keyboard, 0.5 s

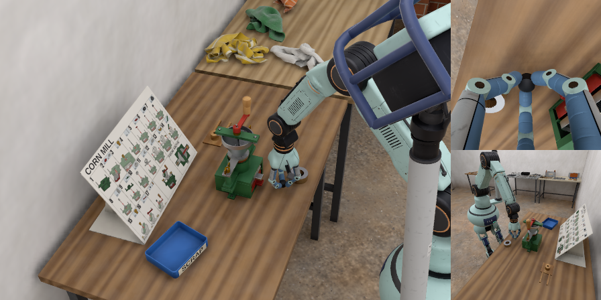R 113 1237 1191, 1 100 0, -93 0 36, 16, tips 0 -14 147, 14 8 146, -15 8 146. Base. Camera 2075, -4 67 74, 100 6 0

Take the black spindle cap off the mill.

> f23 x15
